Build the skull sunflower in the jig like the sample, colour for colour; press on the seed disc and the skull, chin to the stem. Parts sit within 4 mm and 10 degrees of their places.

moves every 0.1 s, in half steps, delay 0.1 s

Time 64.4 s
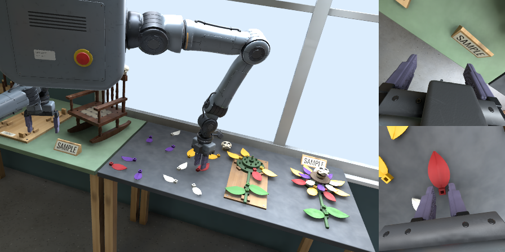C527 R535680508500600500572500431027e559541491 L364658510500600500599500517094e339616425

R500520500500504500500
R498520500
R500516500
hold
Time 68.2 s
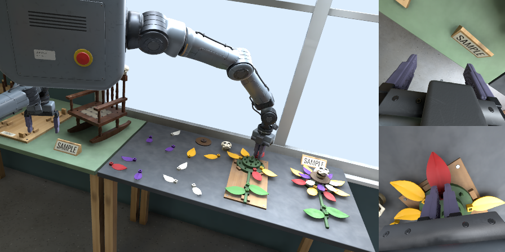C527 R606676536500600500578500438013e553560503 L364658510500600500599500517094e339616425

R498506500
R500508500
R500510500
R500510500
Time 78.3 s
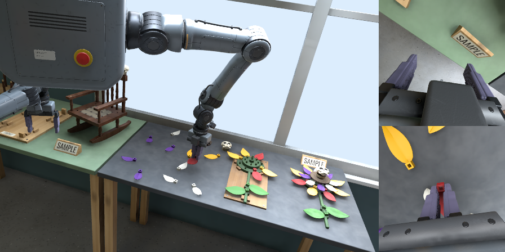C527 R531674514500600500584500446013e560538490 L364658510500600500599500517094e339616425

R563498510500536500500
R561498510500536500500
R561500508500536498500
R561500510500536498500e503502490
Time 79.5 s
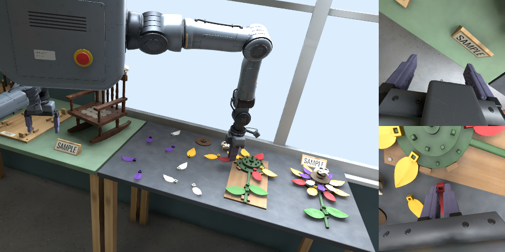C527 R573674520500600500517500401013e560537488 L364658510500600500599500517094e339616425

R533512507
R517510504
hold
hold
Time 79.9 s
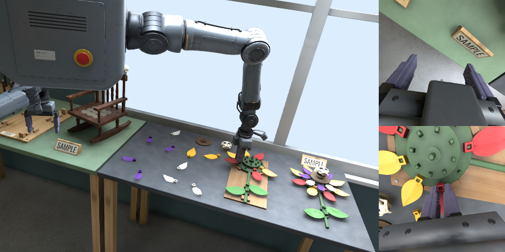C527 R581676522500600500511500401013e559540491 L364658510500600500599500517094e339616425

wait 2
R498502500
R498506500
R500508500
R500508500
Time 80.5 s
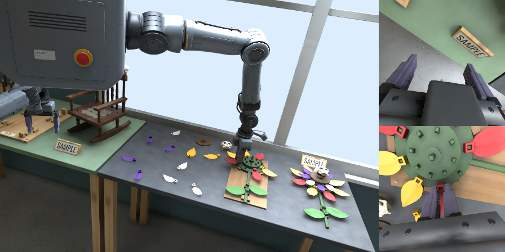C527 R580677522500600500511500401013e559541491 L364658510500600500599500517094e339616425

R500510500
R500510500
R500510500
hold
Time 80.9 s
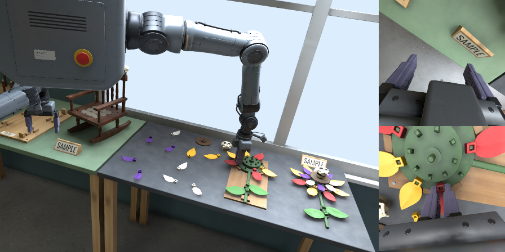C527 R580679522500600500511500401013e559543492 L364658510500600500599500517094e339616425

hold
R500502500500500500510
R500502500500500500508
hold
hold
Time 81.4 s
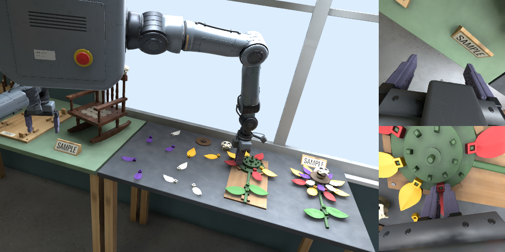C527 R581680522500600500511500401013e559543492 L364658510500600500599500517094e339616425

R500498500
R500488500
R496478502
R485470514500498500500
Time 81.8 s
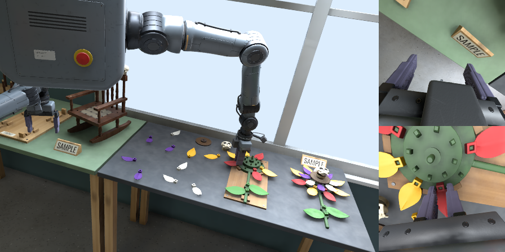C527 R580679522500600500511500401021e559542492 L364658510500600500599500517094e339616425

R470468525500494500506
R453478537500490500500
R440492546500486502500
R433506551500484502500
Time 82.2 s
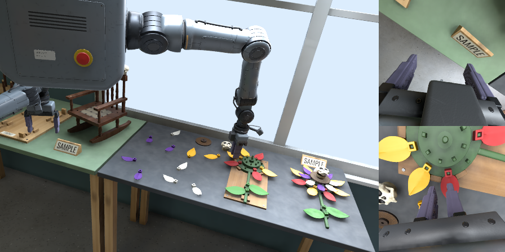C527 R574673527500600500516500401021e560539490 L364658510500600500599500517094e339616425

R436516548500486500500
R448526541500490500500
R461530530500492500500
R477528516
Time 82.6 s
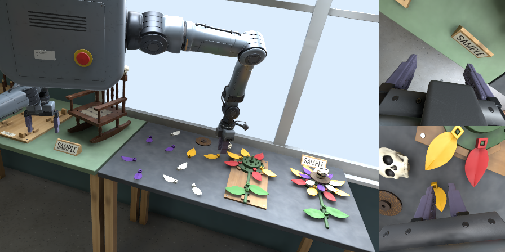C527 R561676538500600500526500403027e558544495 L364658510500600500599500517094e339616425

R491520507
R498510502
hold
hold
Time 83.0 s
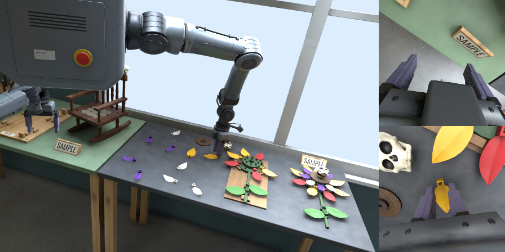C527 R558680540500600500528500404027e557548498 L364658510500600500599500517094e339616425

hold
R500510500
R502520500
R500520500500498500500
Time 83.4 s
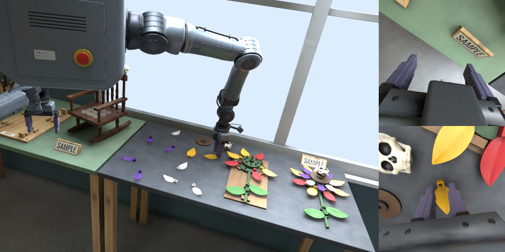C527 R558682540500600500528500404027e557549498 L364658510500600500599500517094e339616425

R500514502
R500508500
hold
hold
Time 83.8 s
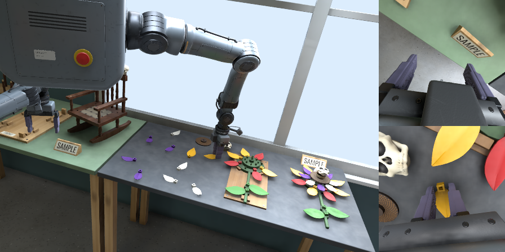C527 R558685540500600500528500404027e556551500 L364658510500600500599500517094e339616425

R500500500500500500483
hold
hold
hold
hold
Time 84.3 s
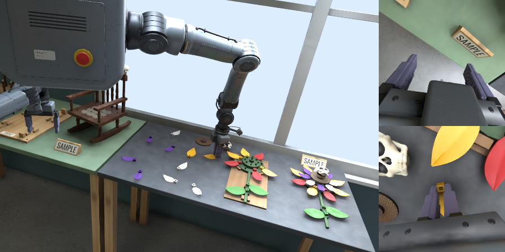C527 R558685540500600500528500404013e556551500 L364658510500600500599500517094e339616425

R500500500500500500496
R502498500500500500496
R502486500500500500504
R504472496
R517458484500492500500
R533450469500480500500
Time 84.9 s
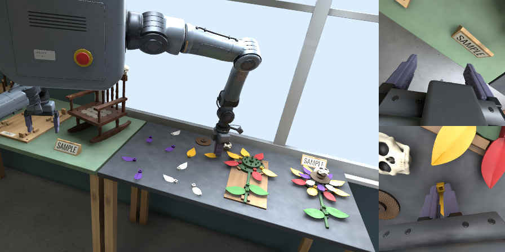C527 R558682540500600500528500404013e557549498 L364658510500600500599500517094e339616425

R548456455500472500500
R555468444500466500500
R557478442500462500500
R557486442500462500500
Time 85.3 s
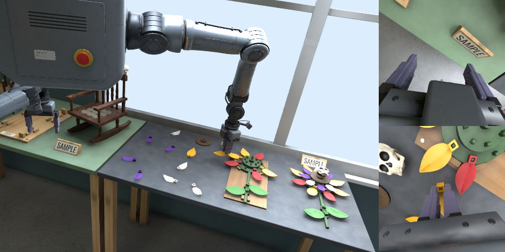C527 R568672530500600500547500412013e560539491 L364658510500600500599500517094e339616425

R559496442500464500500
R557504444500464500500
R549514451500470500500
R540520460500476500500
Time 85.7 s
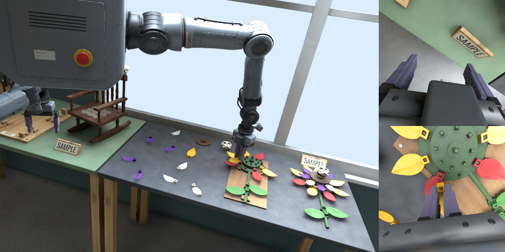C527 R580671517500600500571500429013e560534487 L364658510500600500599500517094e339616425

R524524476500486500500
R513522489
R504514496
hold
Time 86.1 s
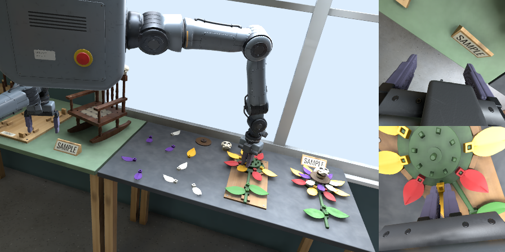C527 R587676511500600500578500438013e560538489 L364658510500600500599500517094e339616425

hold
R500502502
R500504502
R498506502
R500506500
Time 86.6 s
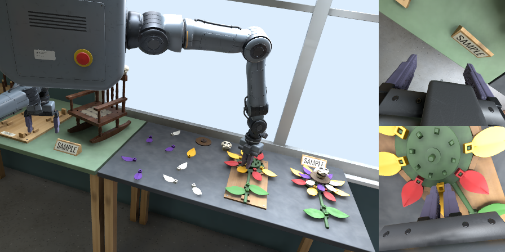C527 R587677511500600500578500438013e560539489 L364658510500600500599500517094e339616425

R500508500
R500510500
R500510500
R500510498
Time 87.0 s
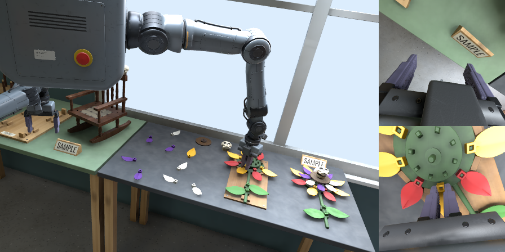C527 R587679511500600500578500438013e560540490 L364658510500600500599500517094e339616425

hold
R500502500
hold
hold
R500502500500500500510
R500502500500500500508
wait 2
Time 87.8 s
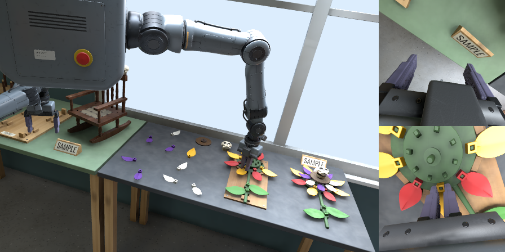C527 R587680511500600500578500438013e559541490 L364658510500600500599500517094e339616425

hold
hold
R500492500
R498478500
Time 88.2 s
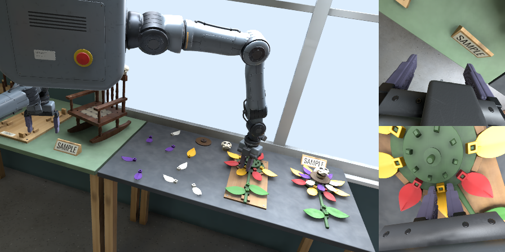C527 R586680511500600500578500438021e559542491 L364658510500600500599500517094e339616425

R483472508500498500500
R454474519500492500500e504474481
R426482527500488500506
R409488533500484500500
